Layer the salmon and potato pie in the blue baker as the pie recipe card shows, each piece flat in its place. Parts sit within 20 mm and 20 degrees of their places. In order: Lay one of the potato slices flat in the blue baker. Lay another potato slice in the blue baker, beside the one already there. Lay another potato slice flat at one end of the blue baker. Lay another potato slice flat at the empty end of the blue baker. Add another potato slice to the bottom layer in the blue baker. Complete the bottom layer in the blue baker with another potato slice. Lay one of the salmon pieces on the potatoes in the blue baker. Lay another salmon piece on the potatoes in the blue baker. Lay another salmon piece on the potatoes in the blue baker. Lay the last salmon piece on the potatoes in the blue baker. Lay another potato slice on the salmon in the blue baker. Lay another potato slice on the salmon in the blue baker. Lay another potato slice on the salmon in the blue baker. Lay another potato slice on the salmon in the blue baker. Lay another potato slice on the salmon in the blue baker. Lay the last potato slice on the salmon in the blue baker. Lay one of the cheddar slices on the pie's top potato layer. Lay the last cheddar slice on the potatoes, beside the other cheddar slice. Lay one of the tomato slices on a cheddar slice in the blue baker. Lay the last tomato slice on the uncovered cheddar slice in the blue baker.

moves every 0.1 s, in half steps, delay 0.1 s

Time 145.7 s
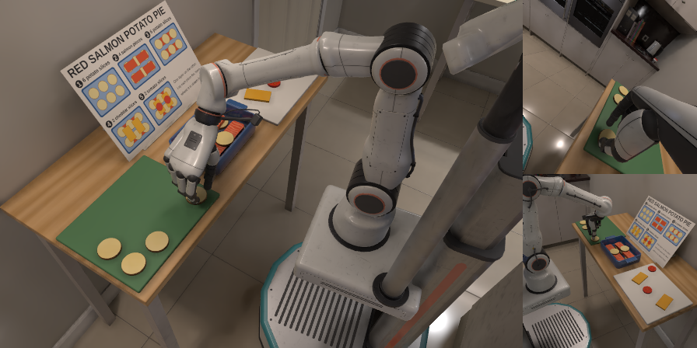C551 R463708404500600499451499413015t521541677i522593678m509561605r486557594l470556584e563602404

R514522497500502500500
R506524499
R490516503
R463510511
R439502517
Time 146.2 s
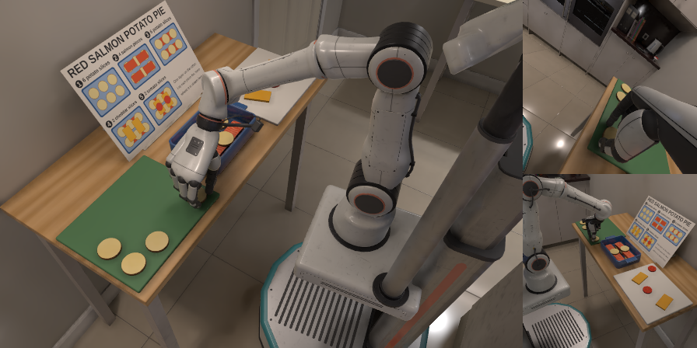C551 R463713405500600499450499413015t522541677i522593678m509561605r486557594l470556584e562602404

R424500523
R418500523500500502500
R414500524
R412498524t499500500
R412500524
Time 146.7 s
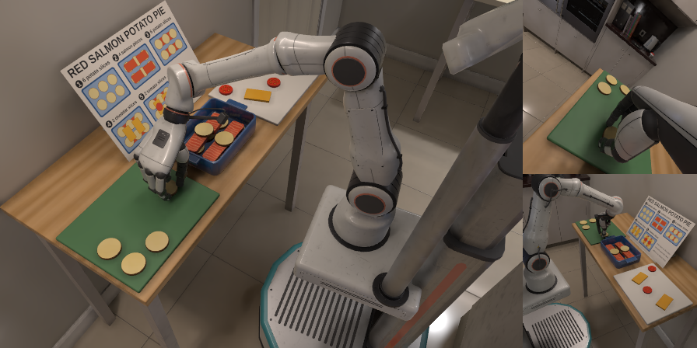C551 R441713410501600498450499413015t522541677i522593678m509561605r486557594l470556584e543607411

R412500524
R416500524
R416498526i499499500
R416498526
R422500523
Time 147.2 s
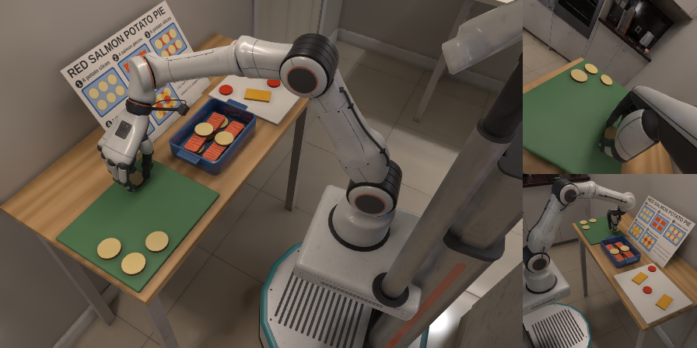C551 R417713417501600498451499413015t521541677i521593678m509561605r486557594l470556584e524617417

R439500517
R459498512t500496500i500503500
R478498506t500490500i500509500
Rt500482500i500516500
hold
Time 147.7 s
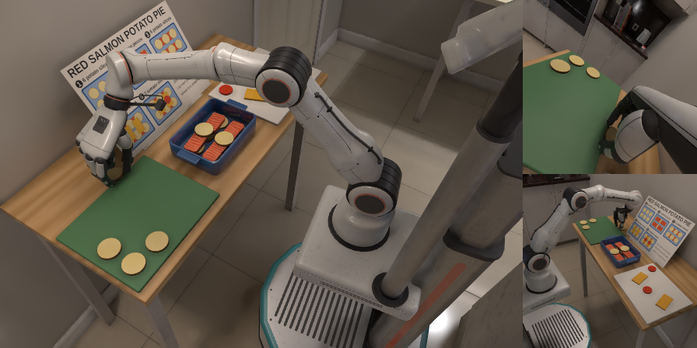C551 R404713420500600499450499413024t521535677i521598678m509562606r486557594l470556584e512627421

Ri500507500
Rt500499500
hold
R500498502t500502500
R496498504
R492498505
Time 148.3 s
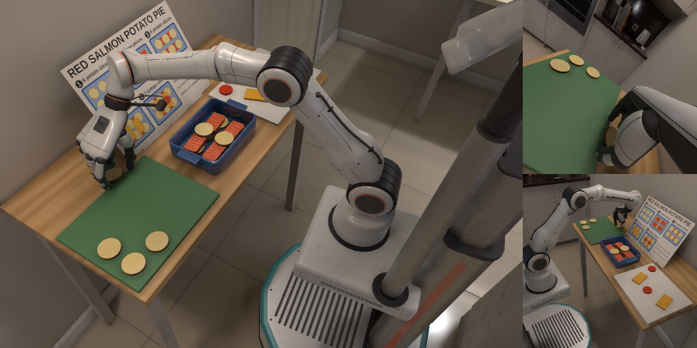C551 R404713420499600499450498413040t521524677i521608678m509562606r486557594l470556584e512627421

R491498507
R489498507
R487498509
R487500509
R491504509
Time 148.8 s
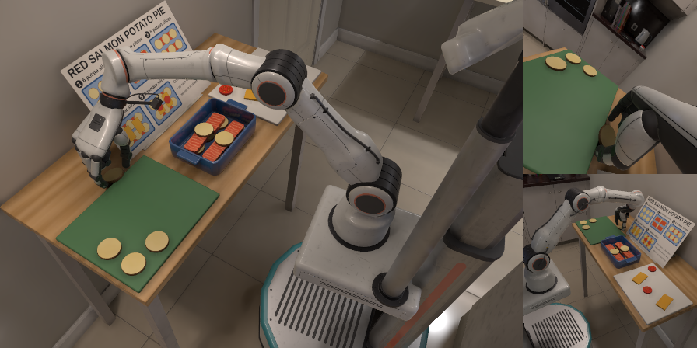C551 R401713422499600499450499413039t521524677i521608678m509562606r486557594l470556584e510630422

R495508507
R498512502
R500510502
R502504500
hold
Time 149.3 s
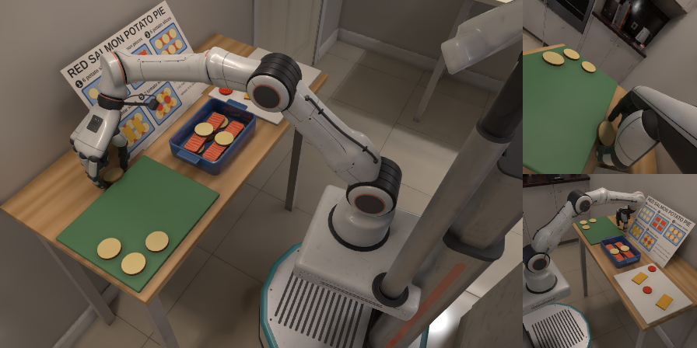C551 R399715423500600499450499413039t521524677i521608678m509562606r486557594l470556584e507633423

hold
hold
Rt500506500i500495500
hold
Ri500495500
Rt500505500i500495500
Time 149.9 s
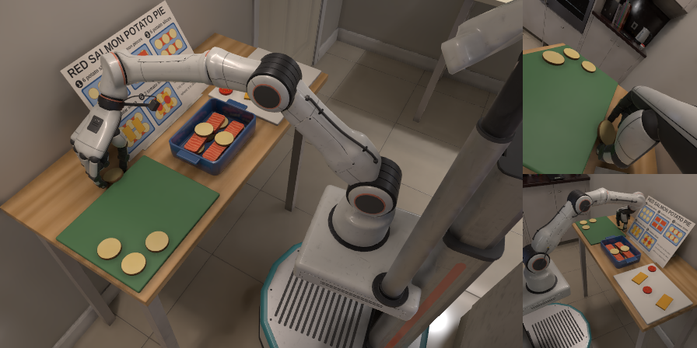C551 R399716423499600499450498413033t521529677i521605678m509562605r486557594l470556584e508633423

Rt500503499i500496499m500500499r500500499
Rt501504499i501495499m500500496r500500496l500500497
R502494502t501505499m500499495l500500496
R502486502i500496500m500500495r500500496
R504470500m500500496r500501496l501501497
R508452497m500501497
R511446493m500501498l500501498
